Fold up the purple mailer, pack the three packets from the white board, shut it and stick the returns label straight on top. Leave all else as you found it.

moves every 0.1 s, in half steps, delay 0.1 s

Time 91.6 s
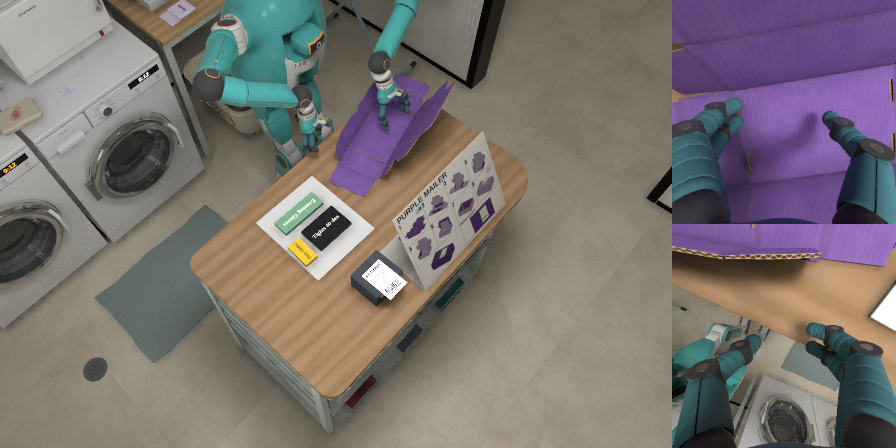C561 R466909560516599502475506403050t500465646i512533647m488532647e394816538 L535908585529594480437503423089t500552646i512447646m488445647e546833663

R502504500502502502500 L500498500t500501500
hold
hold
hold
hold
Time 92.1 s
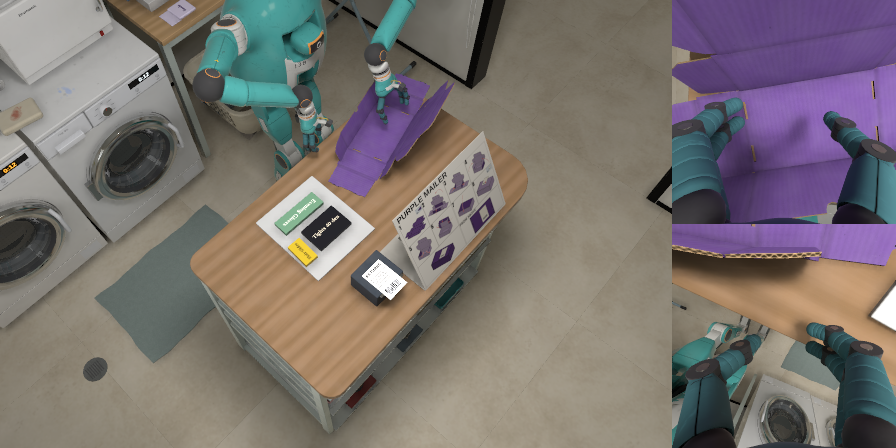C561 R466909560515599503474507404050t500466646i512533647m488532647e395816538 L534903586531593479437504423089t500554645i512447646m488447646e545829664

R496504499 L498504500
L496504499
hold
L500502500
hold
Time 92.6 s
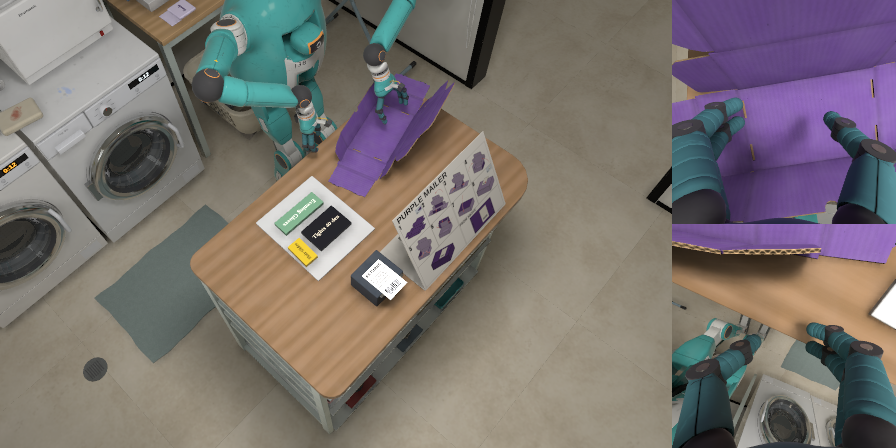C561 R465909560515599503474507404050t500466646i512533647m488532647e394816538 L534903586531593479437504423089t500554645i512447646m488447646e545829664

hold
B501496504
B501490511
B502483519
B503477526
B504472532
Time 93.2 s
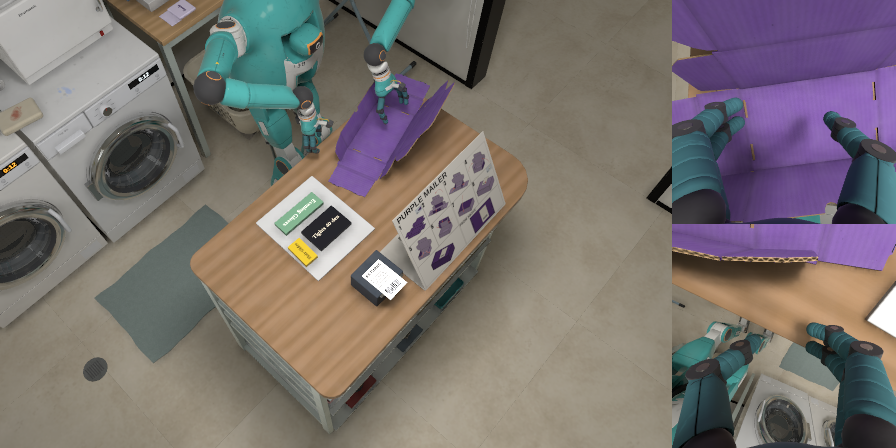C561 R467909558515599503477507403050t500466646i512533647m488532647e396816534 L534903586532593480439503421089t500554645i512447646m488447646e543829664

B505469535
R500502500 B506467537
B505467537
B505469535
B504473531
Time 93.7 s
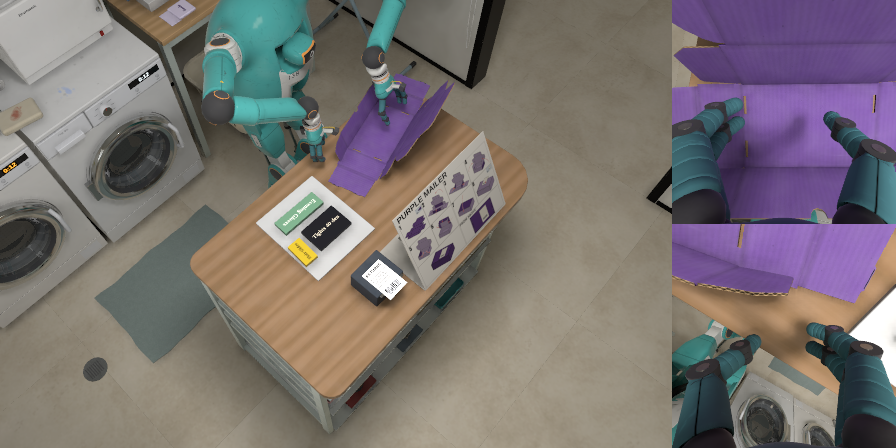C561 R471910549515599505491507401050t500466646i512533647m488532647e405816516 L534904585534593484450504413089t500554645i512447646m488447646e533829664

B503478526
B502483519
B502489512
hold
hold
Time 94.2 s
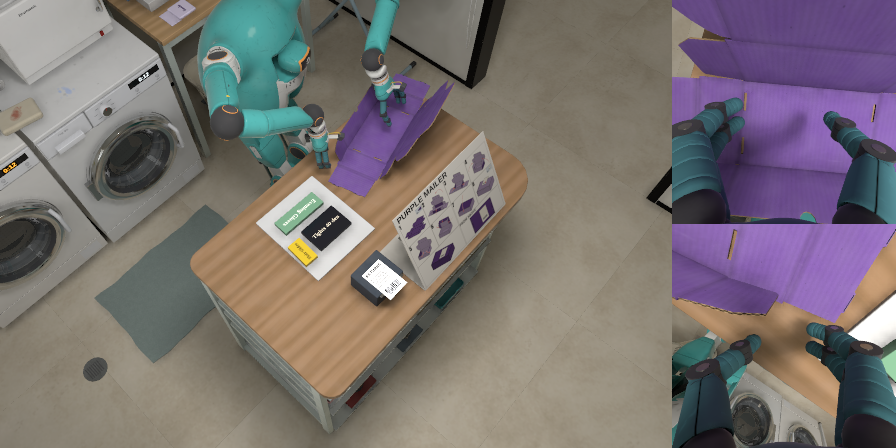C561 R475910543514599507500507400050t500466646i512533647m488532647e412816504 L534904585535593487458504409089t500554645i512447646m488447646e526829664

hold
hold
hold
hold
hold
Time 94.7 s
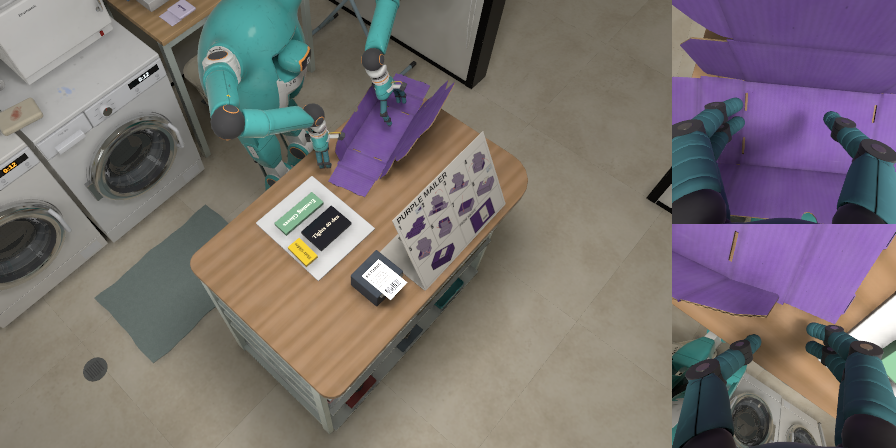C561 R475910543514599507500507400050t500466646i512533647m488532647e412816504 L535904586535593487458504409089t500554645i512447646m488447646e526829664

L502504500
L510524498501502504500
L519546495503504507500
L521556495503506507500
R504504501498498500500 L519554495501506506500
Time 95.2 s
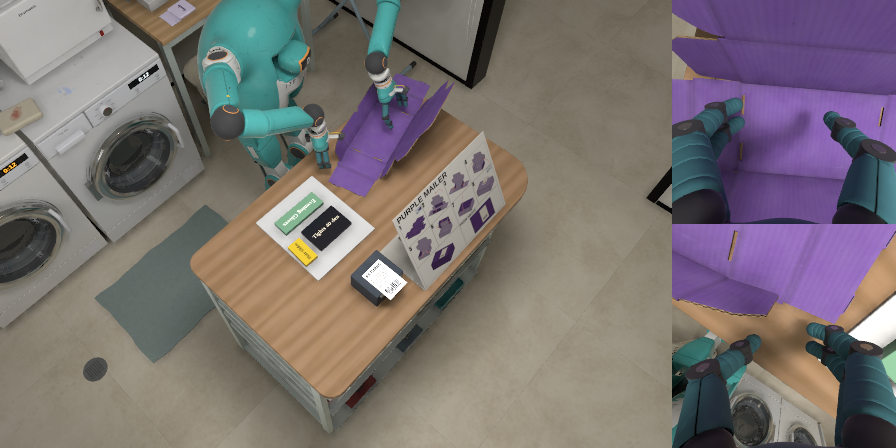C561 R475910543514599507500507400050t500466646i512533647m488532647e412816504 L537909585533594488457504410089t500554645i512447646m488447646e526833663

R516520504491492493500 L512546498501504504500
R530538505486486488500 L506536499
R535534499487484492500 L502528500500500502500
R533518493491488495500 L502524500
R530504490496492497500 Lm500501501
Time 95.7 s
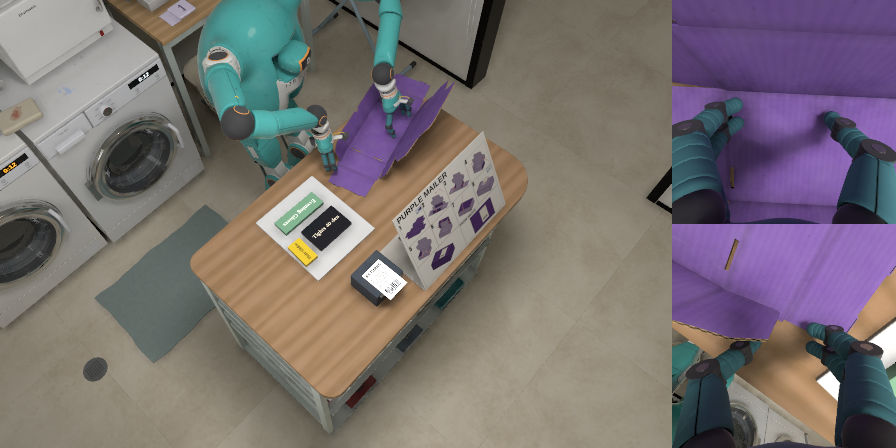C561 R480915544519598500508498400050t500466646i512533647m488532647e419819506 L540919584529595489454503411090t500554645i512447646m488446646e527840661

R530498488500496502500 L502522502
R532496489503496505500 Lt500501500
R536496489507496507500 Lm500503502
R538496492511496510500 Lt500502501
R539498496513498510500 Lm500504503
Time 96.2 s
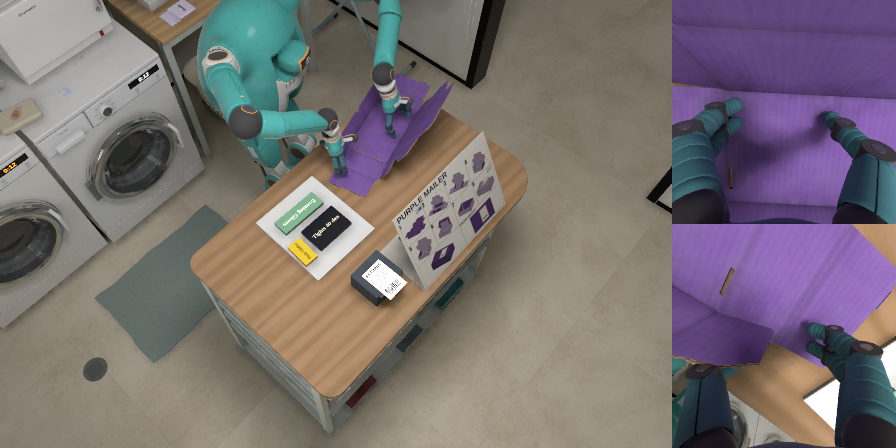C561 R488916541517599502514500401050t500466646i512533647m488532647e424820507 L540919584529595489454504411090t500553645i512447646m488445645e527840661

R542498502518504513500
R541498508520510513500e535516511 L501524504t500503501m500505503
R527498506513508508500t500500499
R512496502504504503500
Lt500503500m500505502
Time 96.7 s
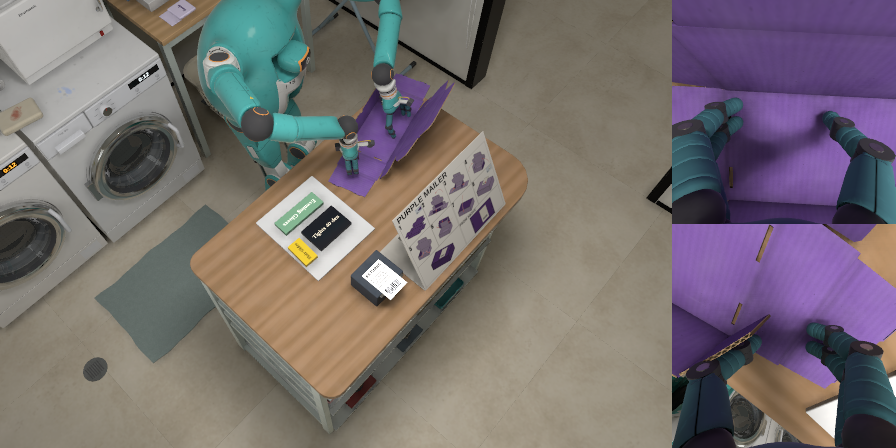C561 R497916542507598516510515402049t500466646i512533647m488532647e431825509 L539919584529595489454504411090t500553646i512447646m488445647e527840661

hold
R504500499 Lt500503499m500506501
R506500501502504500500
R508498513508524503500 Lt500503499
R510496528511546506500t500500501 Lt500503500
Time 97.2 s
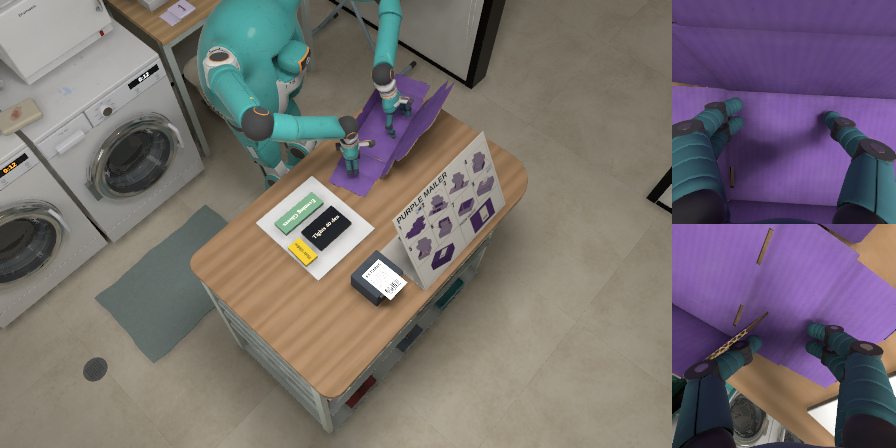C561 R497915542508598517509516402049t500466645i512533647m488532647e431825509 L540919584529595489454504411090t500554645i512447646m488446646e527840661

R508494540507554507500
R503492545500554510500t500499501 Lm500506502
R499492548494546513500
R495496548490532515500e540468541
R493500543488518512500
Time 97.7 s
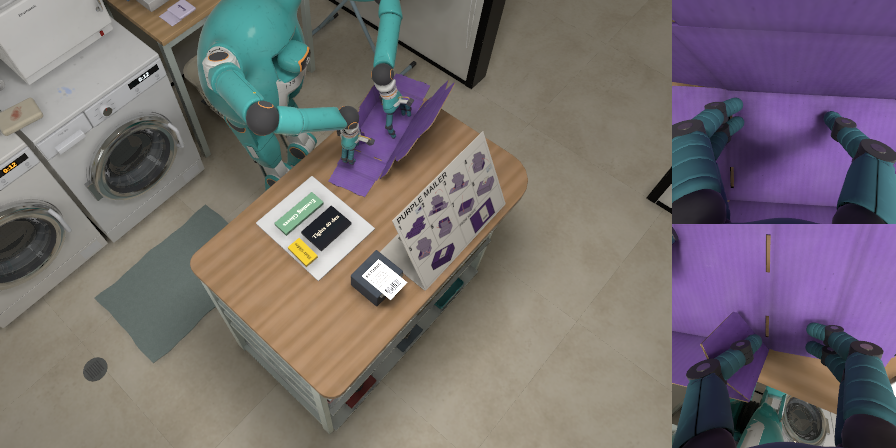C561 R498914553508598518463519409049t500466646i512533647m488532647e436821513 L540919584530595489454504411090t500554645i512447646m488446646e527840661

R490504541488506512500t500499500 Lm500506502
R485510534490500513500
R488508523495498507500
R500502484502500490500t500498500
R510496445506502473500 Lm500506502
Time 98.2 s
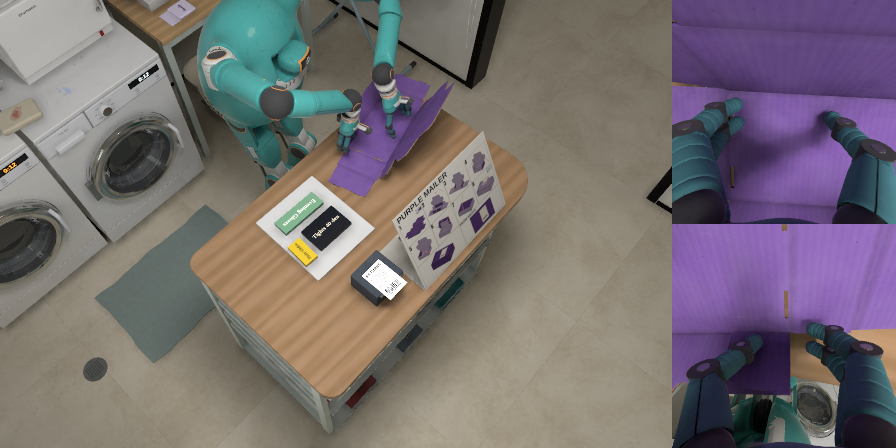C561 R495915563498600509455507411048t500467645i512533647m488532647e445817521 L540919584529595489454504411090t500554645i512447646m488447646e527840661

R512492423507504471500 Lm500506502
R511492417503502478500
R511494417501502482500t500501500
R510494421498502484500e448502472
R506498450e472498488
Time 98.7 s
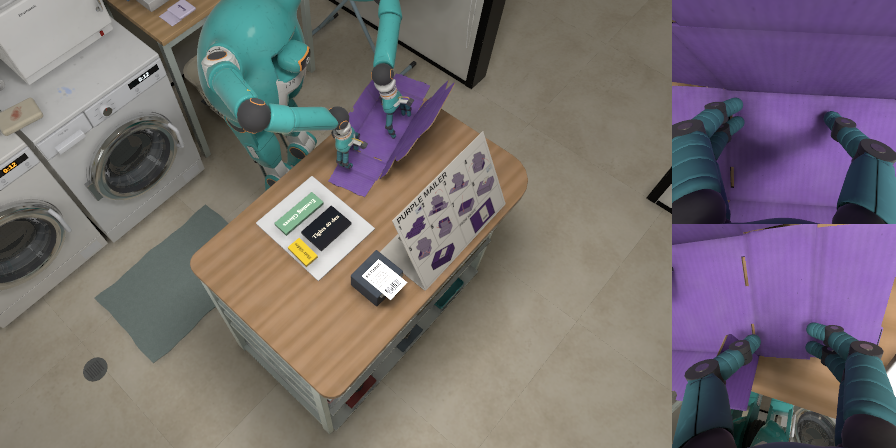C561 R497912544521597511456520412050t500465646i512533647m488532647e428817510 L540919584530595489454504411090t500554645i512447646m488447647e527840661

hold
hold
R502502498 Lm500507501
hold
R505502491 Lt500502500
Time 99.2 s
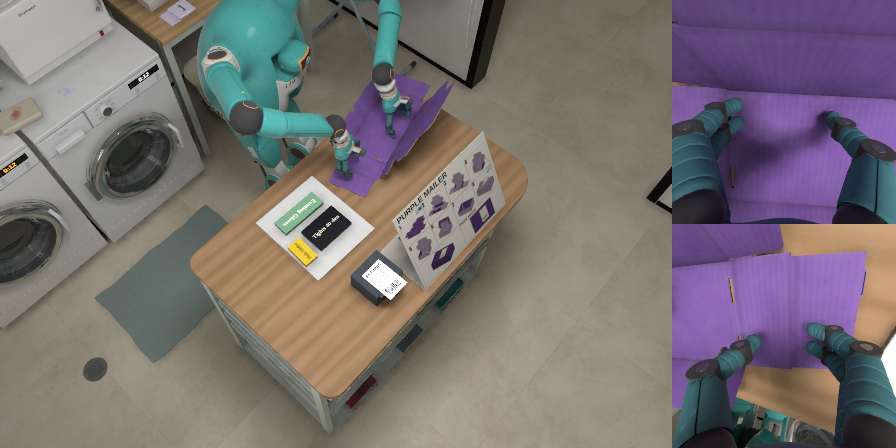C561 R498912538525596510457521412050t500466646i512533647m488532647e424817508 L540919584530595489454504411090t500554645i512447646m488447647e526840660

R525504453
R548508412 Lm500507502
R564510399 L500524500
R573510408
R588508429498502502500
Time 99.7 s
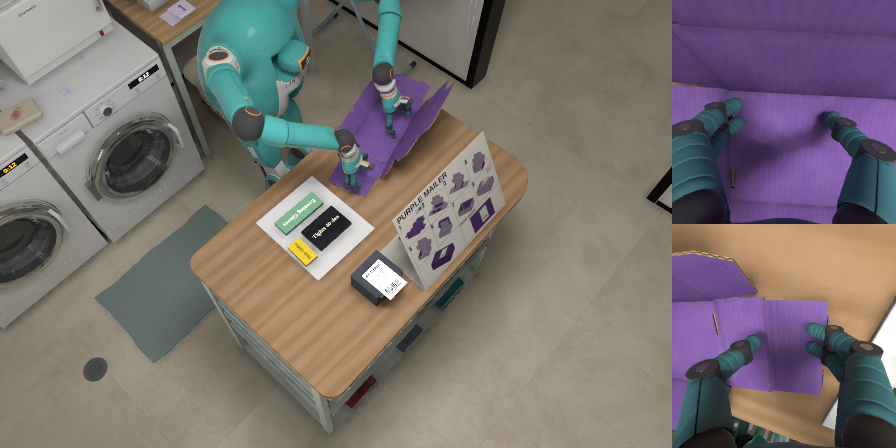C561 R506913522525596510456520412050t500466646i512533647m488532647e426824507 L540919584530595489454504411090t500554645i512447646m488447646e526840661

R596508452493502503500
R581504500491500503500
R554502543490500500500e554494541
R512500552488502496500
R471502544489502492500
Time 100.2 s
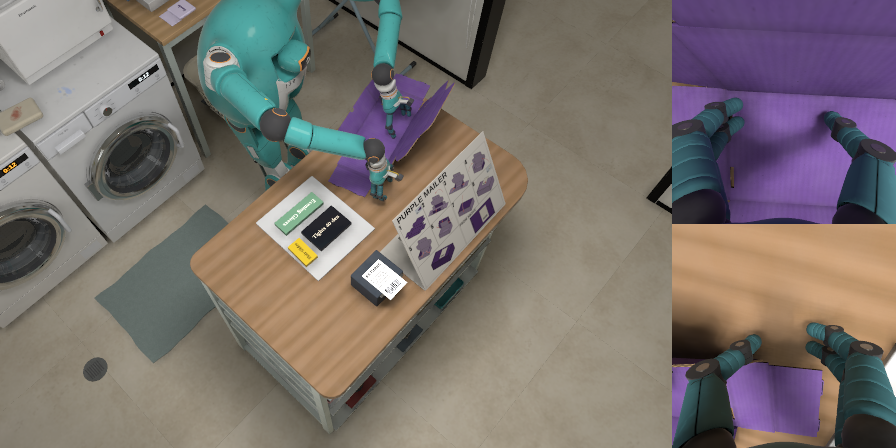C561 R526914515522597506455515412050t500466646i512533647m488532647e444832516 L540919584529595489454504411090t500554645i512447646m488447646e527840661

R450502537490502486500 Lt500501500
R450504539489502482500
R463504541489504478500
R477506541490504476500 Lm500508502
R483504544488502474500
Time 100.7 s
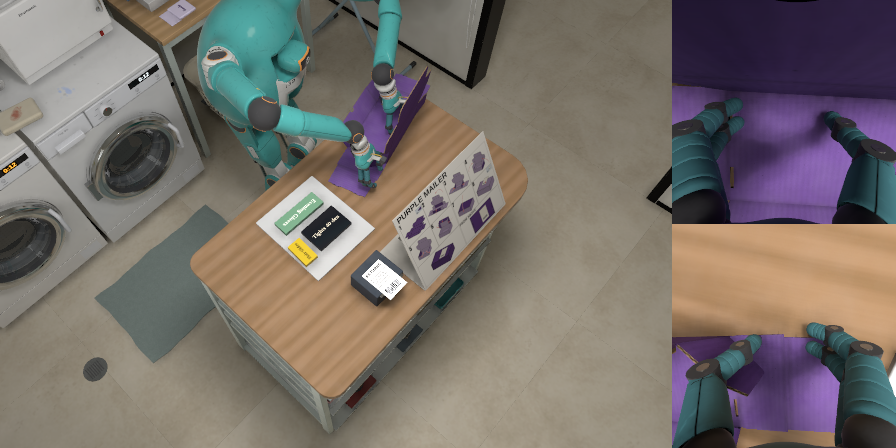C561 R516914527536593495455513412049t500466646i512533647m488532647e436818514 L540919584530595489454504411090t500554645i512447646m488446646e527840661

R490504551488502472500e495510491
R510502566488504470500e510542489
R534502570484504469500e539550508
R552504559480502475500
R555512539476502482500 Lm500509502
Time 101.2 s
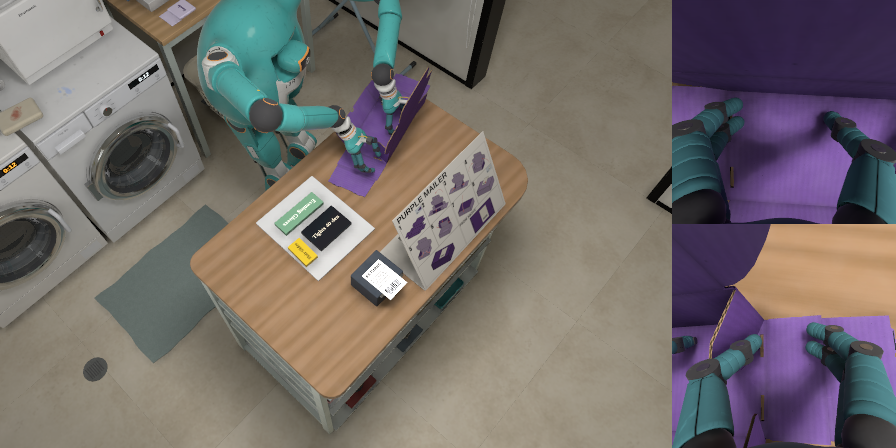C561 R516914543558580483455513412049t500467646i512533647m488532647e439822515 L540919584530595489454504411090t500554645i512447646m488446647e527840661

R554508518480502487500t500498500 Lt500501501
R535504499493502493500
R485496479516500504500t500497500
R441486463530504517500e430460453
R424482454525516524500e434444468 Lm500508501
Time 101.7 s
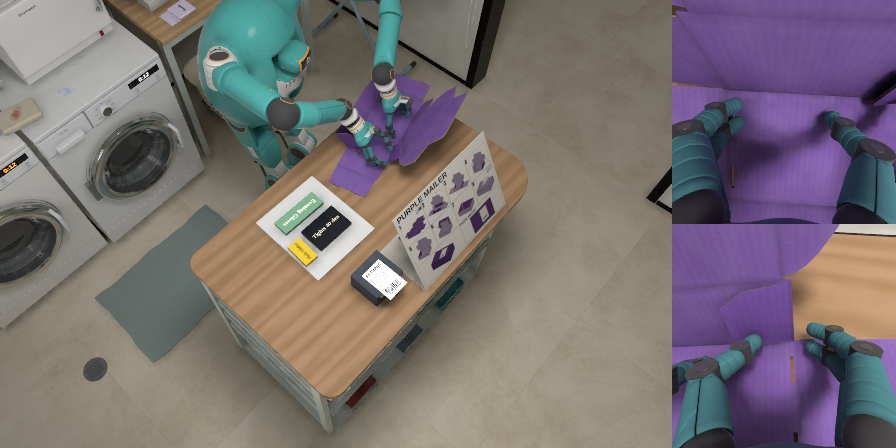C561 R524915546563573476455509411050t500466645i512533647m488532647e446827518 L540919584529595489454504411090t500555646i512447646m488447647e527840661

R424482454516526531500t500501500 Lt500501500
R424482454511530536500t500501500
R434484455507530533500
R464492474503518519500
R489500490
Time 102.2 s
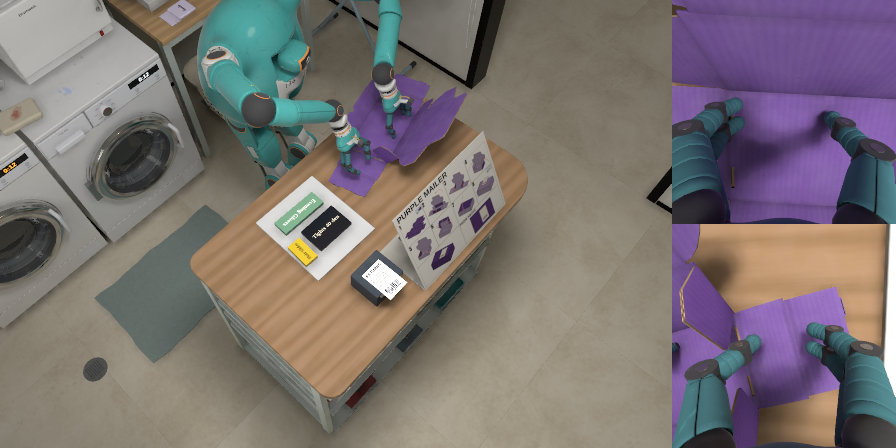C561 R503910535537590477434509425050t500465645i512533647m488532647e432814513 L540919584529595489454504411090t500555646i512447646m488447646e527840661

Lt500500499
hold
hold
hold
R506502499
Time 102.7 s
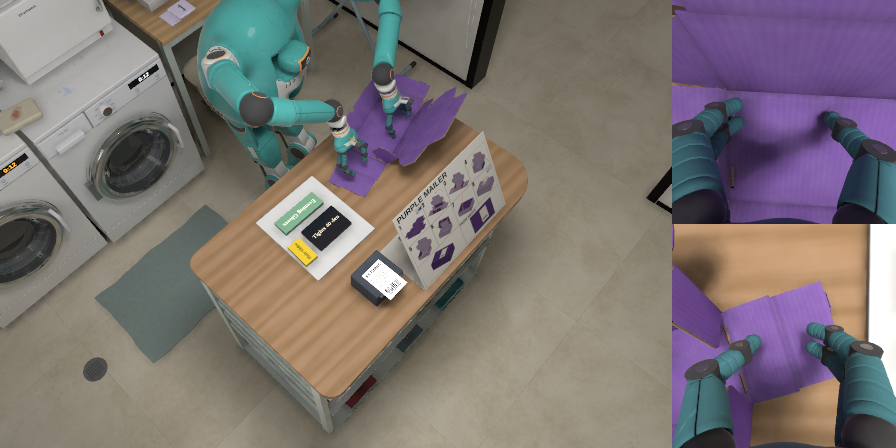C561 R501910534535591477432507427050t500465645i512533647m488532647e431814513 L540919584530595489454504411090t500555645i512447646m488447646e526840661

Lt500500501m500509502
R504502499
hold
hold
R504460515493476503500t500495500i500506500m500506500 L482498511496502489500t500494500i500507500m500510501
R509420534487456504500t500488500i500513500m500513500e479446515 L466472525491502478500t500488500i500513500m500514500
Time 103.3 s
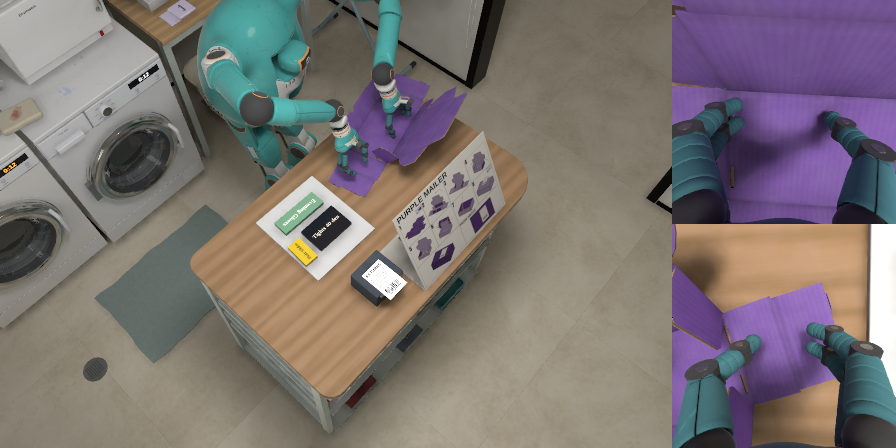C561 R502910534535591477432507427050t500465645i512533647m488532647e432814513 L540919584530595489454504411090t500554645i512447646m488447646e526840661

R523424558486462500500e507448533 L458442536491500482500i500513500
R538454581488476500500e547468552 L457424546495500495500t500492500i500513500m500511499
R552480593490488500500e575484566 L461422557500500512500t500495500i500505500m500505500
R560494594490496498500e583494578 L465424569502500525500t500496500i500505500m500505500
R558510586494500499500e581508577 L465450586506506527500t500496500i500504500m500504500
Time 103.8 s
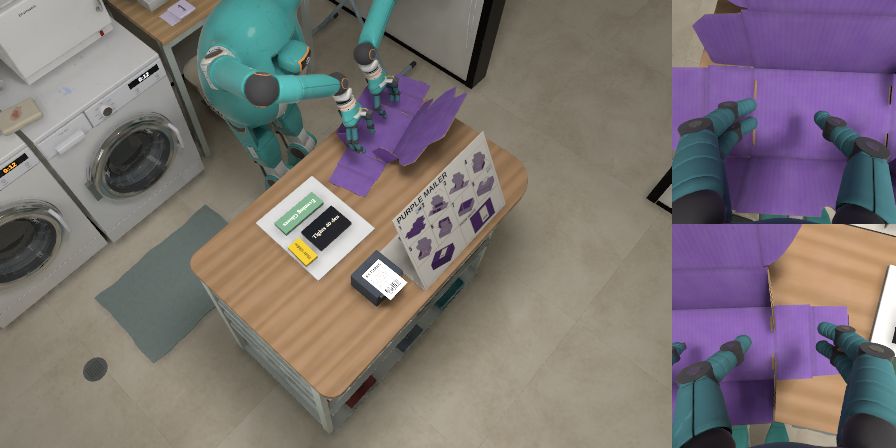C561 R510894551541588476455497411074t500454645i512545647m488545647e438803524 L529903595537592484454503411062t500542646i512463646m488463646e527828672

R554518571498500502500 L462474599506512525500t500495500
R542540541503500507500 L459502609506516525500t500495500
R534552513507502509500 L463512610507518523500t500499500i500500501m500500501e479498612
R529560498508502511500 L467522606507522521500t500492499i500507499m500507499e472502605
R525560496510500514500 L475536599507528517500t500498500i500501500m500501500
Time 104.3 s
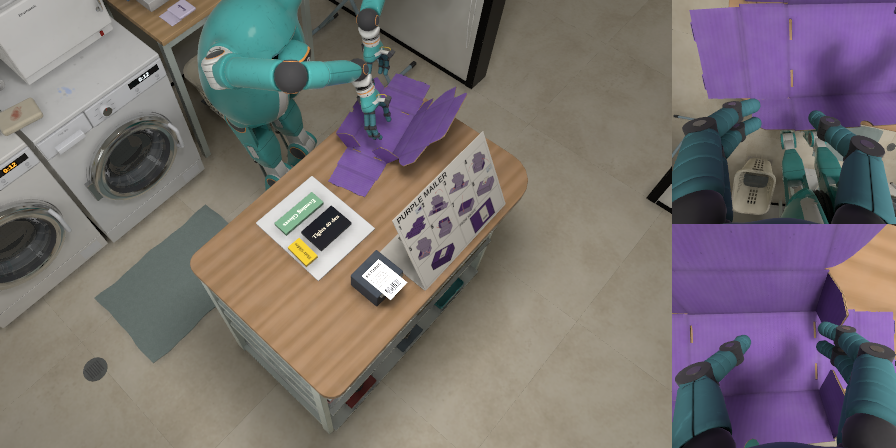C561 R524901566536590475455494411074t500454645i512545647m488545647e456810538 L519897622514598486444496417053t500536646i512466646m488466647e525823701

R525558496510500514500 L499566571509546509500t500493499i500505499m500505499
R523556495508500511500 L521586538506556501500t500501500i500498500m500497500
R515550496505500507500 L520562515504538499500
R508538499504500503500 L507522505
R502530498
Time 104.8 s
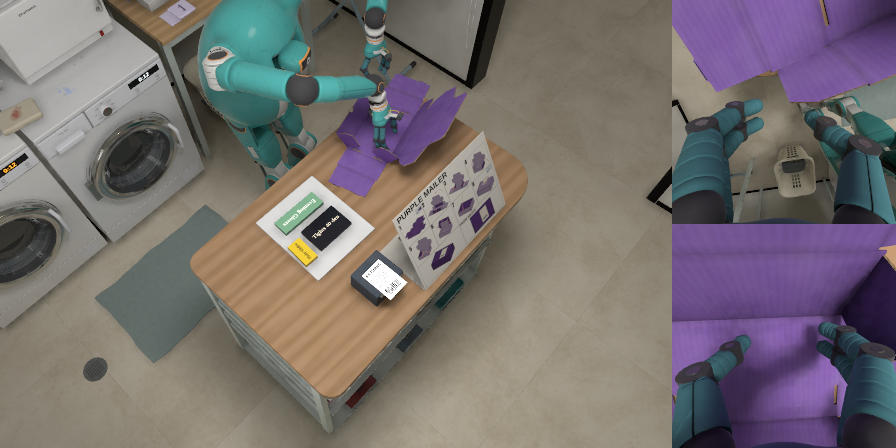C561 R530916565526595482455496411074t500454645i512545647m488545647e462823539 L519912638503599489418496443047t500532645i512469646m488469646e522830715

R498526500 L498502500500500500500
R498524500
hold
R496524497t500498501
R496524497497500504500t500497501
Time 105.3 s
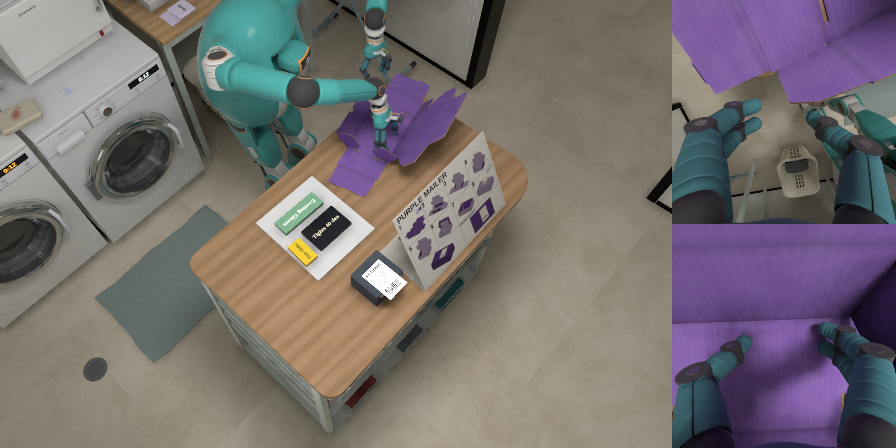C561 R531918565527595484455498411073t500455645i512545647m488547646e462825539 L519913638503599489418496443049t500534645i512468646m488467646e522830715

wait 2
Rt500496501m500498501
hold
L504498499
Rt500495501 L508496499
hold
Rm500498501 L504498499
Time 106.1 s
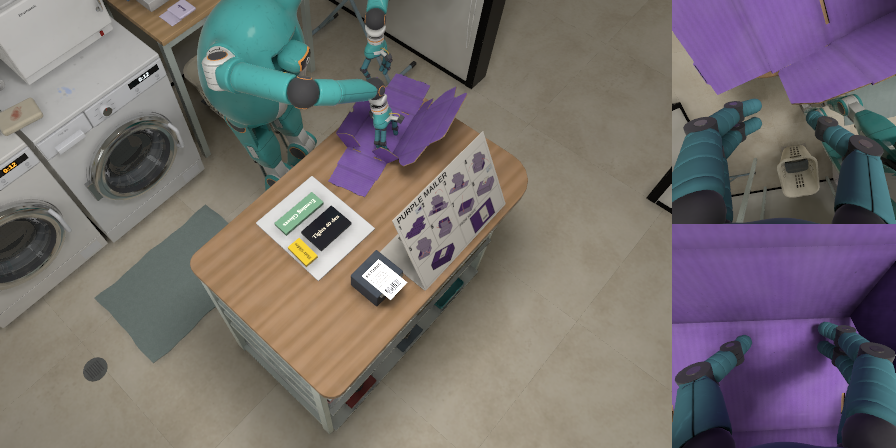C561 R531918565527595484455498411074t500455645i512545647m488546646e462826538 L519912638503599489418496443049t500534645i512468646m488467646e522830715

Rt500495501
hold
L504502499
Rt500494501 L515510492499506494500
L529520484500514488500
L533518483500512490500
L533510485497508493500e504500488
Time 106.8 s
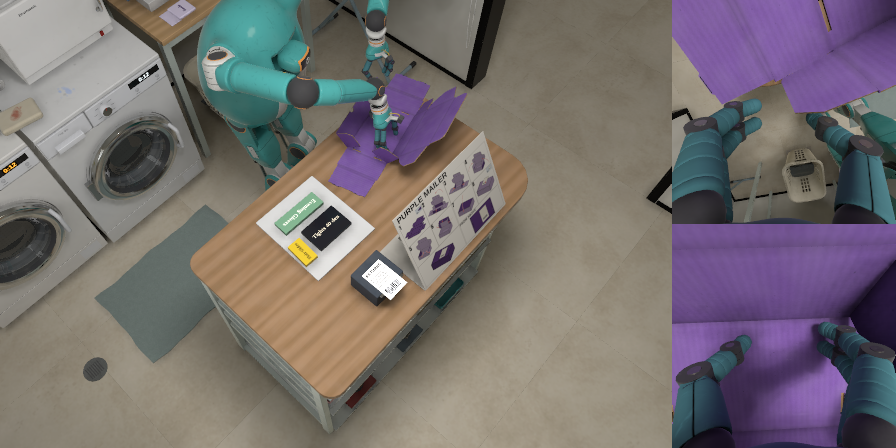C561 R531918565527595484455498411074t500454646i512545647m488545647e462825538 L522914637507599489415500448049t500534645i512468646m488467646e523831713

Rt500494501 L530504486497504495500
L528502486497502495500
L528502488498502498500
L530502486498504498500t500501501
Rt500494500 L531502483498504502500
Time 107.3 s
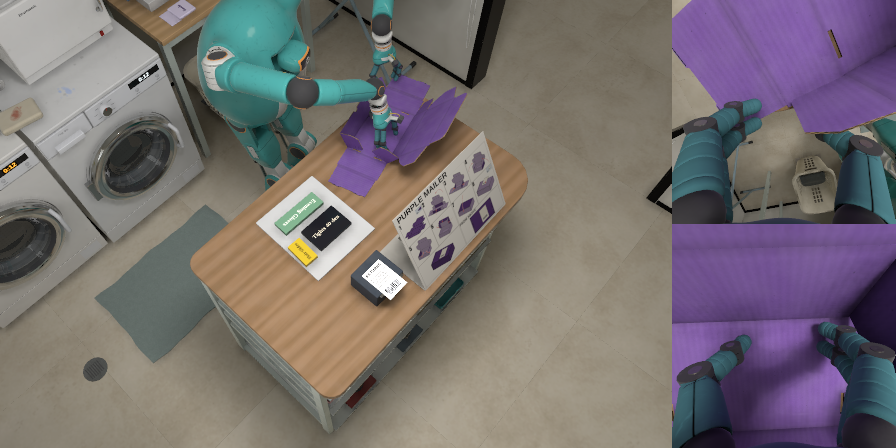C561 R531918565528595484455498411074t500454646i512545647m488545647e462825538 L530916633511598486413503451049t500534645i512468646m488467646e524832711

Rt500501500i500497500m500497500 L529500480497504506500
Rt500505500i500494500m500494500 L528500478498504512500
Rt500507500i500493500m500493500 L528502474500502516500t500499500
Rt500506500i500497500m500494500 L525502467501496520500
Rt500503500i500501500m500495500 L518500462500486524500
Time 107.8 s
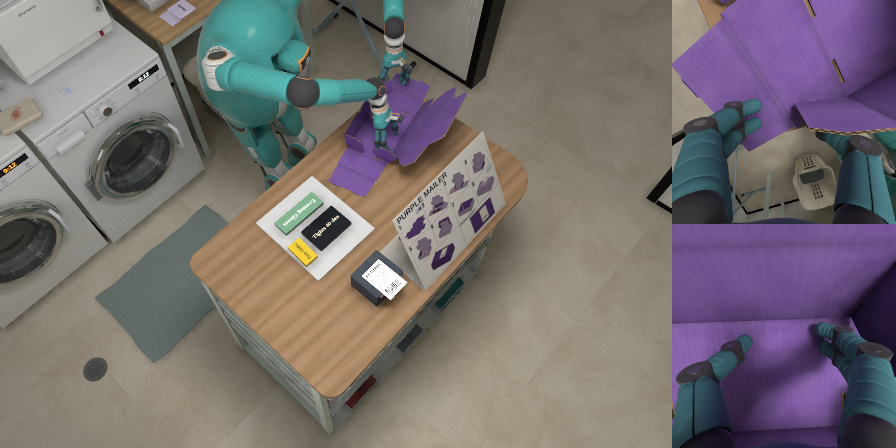C561 R531918565527595484455498411071t500456645i512541647m488546646e462825538 L537916628503599485411495455051t500535646i512468646m488467646e526834706

Rt500502500m500496500 L504498462496470524500
Rt500501500i500503500 L489496464495454521500
Rt500500501i500503500m500497501 L477496466500446516500t500500499e505494483
Rt500499501 L468496469506444511500e504484476
L462496470512454504500
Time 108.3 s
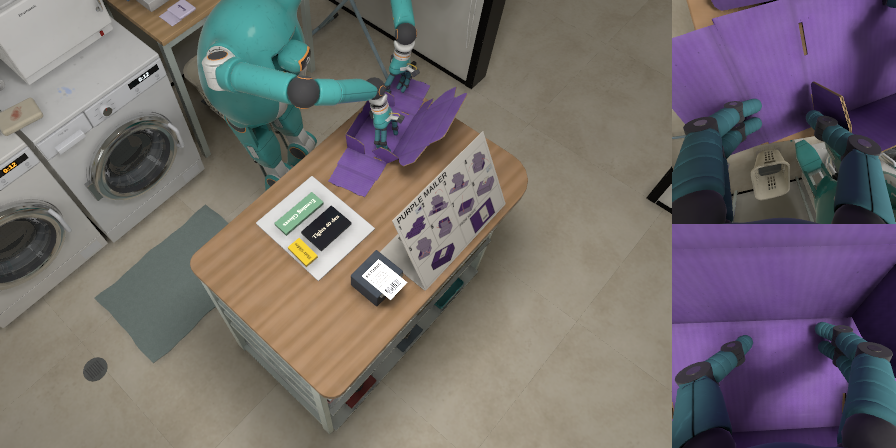C561 R531918565527595484455498411071t500456645i512542647m488547646e462826538 L535915618488597481433478429049t500533646i512468646m488467646e528836699

L458498469516468500500
Ri500501500 L457504475520482501500
L460506482520494501500
L465510489516500498500
Rt500499501i500501500m500498501 L472510496512500498500t500502501
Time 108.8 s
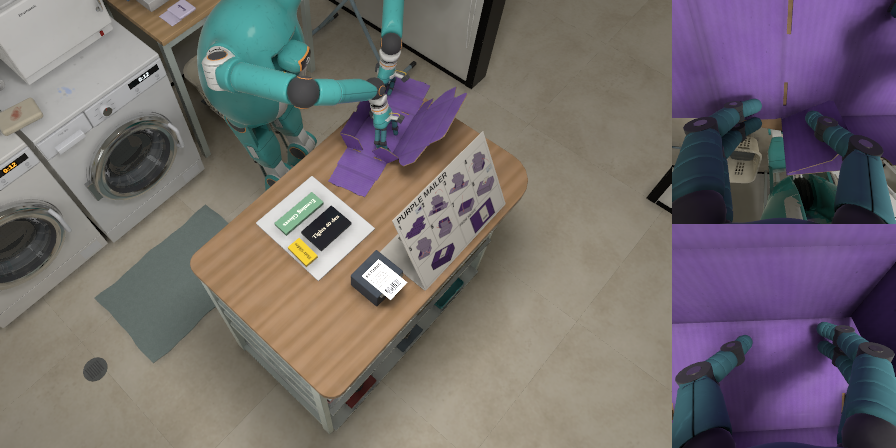C561 R531918565527595484455498411072t500456645i512544647m488546646e462825539 L524914612491599493454490412049t500533645i512468646m488467646e529833686

L506500511495500495500
Rm500499500 L544492527473498490500
Rt500499500 L567490541470496487500
L572492545477498488500
L574492544485498490500e482494566
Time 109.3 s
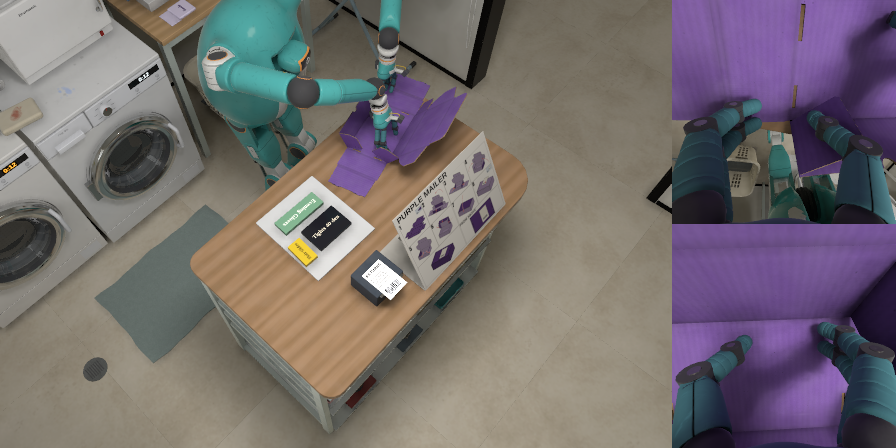C561 R531918565527595484455498411073t500456645i512544647m488546646e462826538 L529914616499598483455484412050t500535646i512468646m488467646e528832696

L570494543489498490500t500499500e484494554
L546498527493498493500
L517504511
hold
hold
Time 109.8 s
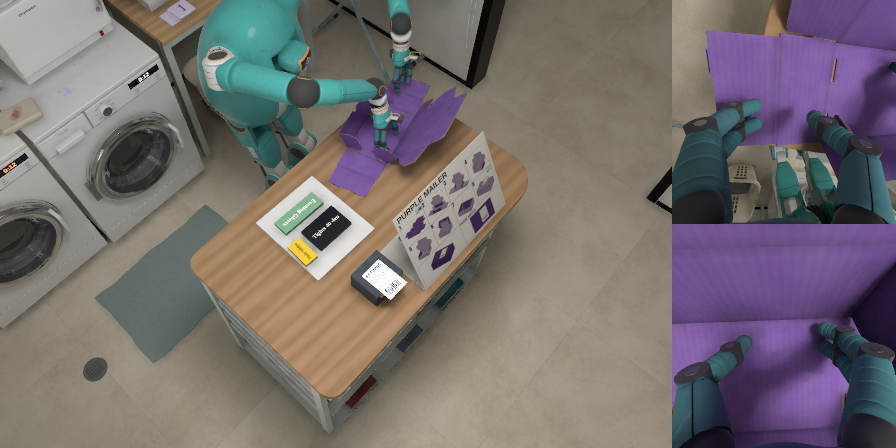C561 R531918565527595484455498411073t500455644i512544647m488547646e462826538 L543912625506596474455479413050t500534646i512468646m488467646e525832709

hold
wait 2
L500504498
hold
L502504500
hold
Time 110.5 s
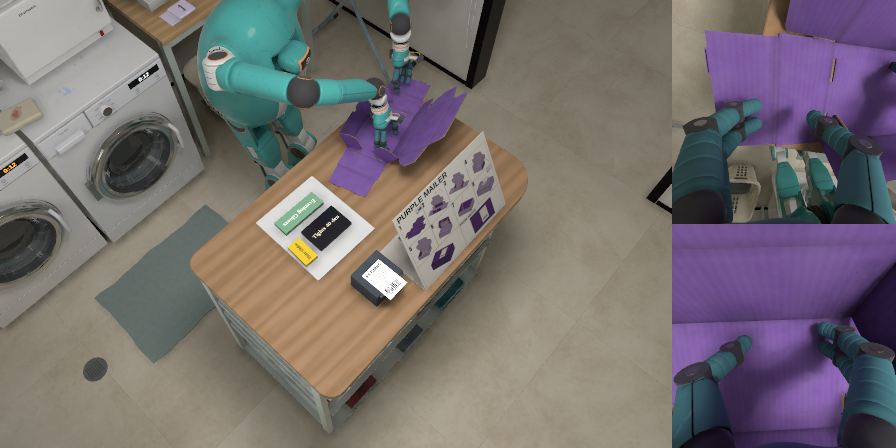C561 R531918565527595484455498411073t500455644i512544647m488546646e462826538 L542913624506596474455479413050t500534646i512468646m488467646e525832708

hold
L461500516
L422498535498500498500
L406496542499498496500
L409498537498498498500
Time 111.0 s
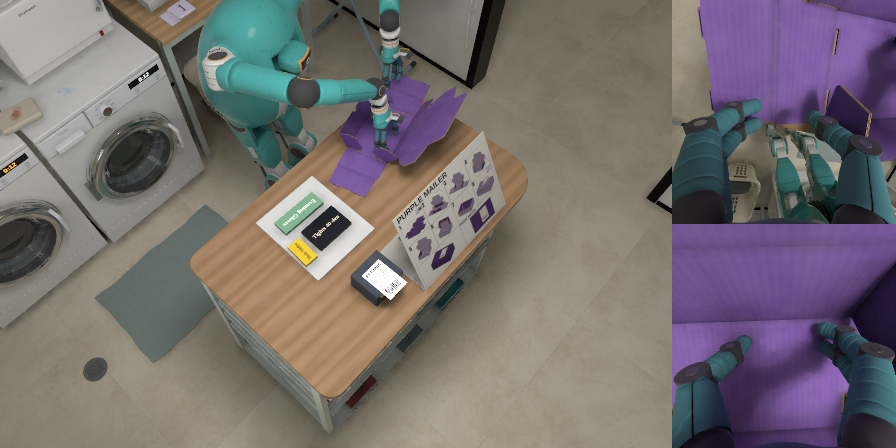C561 R531918565527595484455498411073t500455644i512544647m488546646e462826538 L531912629508596473454479413050t500534646i512468646m488467646e522830713

L420500510498500498500e493492509
L435500478499500496500
L461500453499498496500
L486502443497498495500
L515502454497500495500
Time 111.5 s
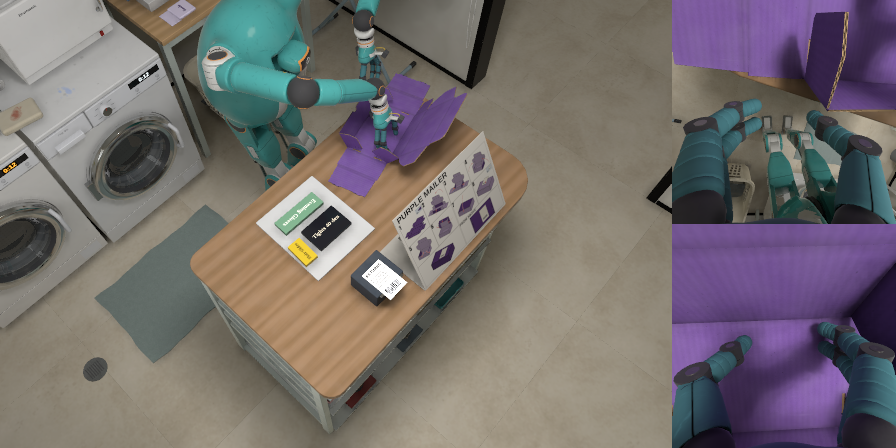C561 R531918565527595484455498411073t500455644i512544647m488546646e462826538 L514912626512595471455479413050t500534646i512468646m488467646e522830713

L532502477497500495500
L529500523
L527502563502500502500
L553506565505502509500e469484560
L586508546508502513500
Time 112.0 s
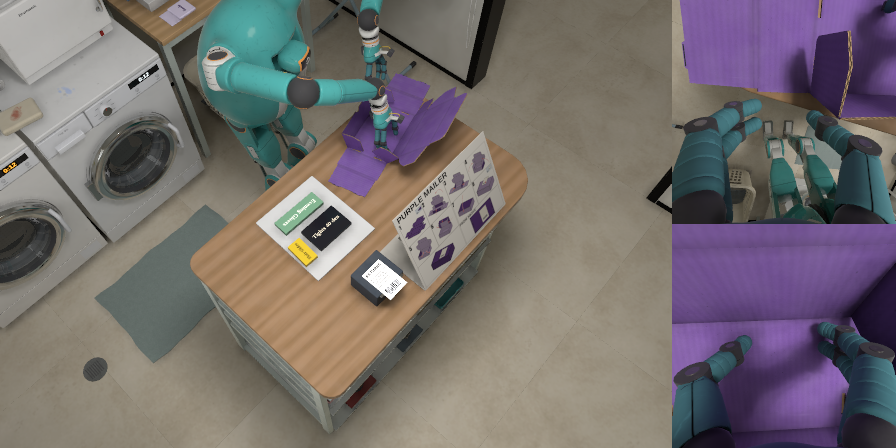C561 R531918565527595484455498411073t500455644i512544647m488546646e462826538 L521912631513595470455479413050t500534646i512468646m488467646e522830715

L604506518506502511500
L609508499503502509500
L609506486
L609506478
L607506476502500498500e526518447
